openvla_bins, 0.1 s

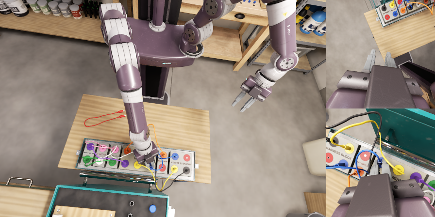R -61 263 759, 13 76 64, -88 38 -28, 11. L 318 -11 681, -37 68 63, -78 -60 19, 30. Base. Camera 873, 11 -41 -90

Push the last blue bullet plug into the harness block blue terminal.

128 128 129 128 128 128 0 128 128 128 128 128 128 83 128 128 128
